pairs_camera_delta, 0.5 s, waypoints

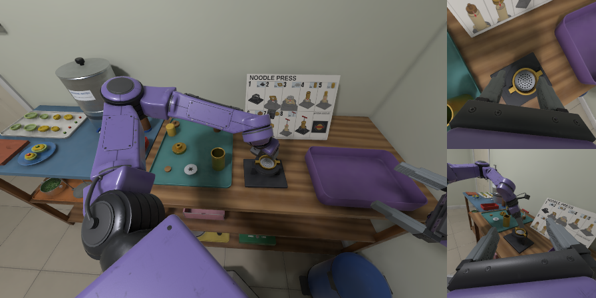R 353 80 356, -69 -49 54, 66 -73 18, 94. L 157 8 632, 34 30 89, 75 48 -45, 63. Base. Camera 611, 0 -67 -74

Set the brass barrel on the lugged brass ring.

R: position x=+0 y=+0 z=+0 | L: position x=-125 y=-35 z=-5 rotation rx=-20.5 ry=-36.7 rz=-32.9 grip=+13 | base forward=+0 left=+0 turn_left=+0.0
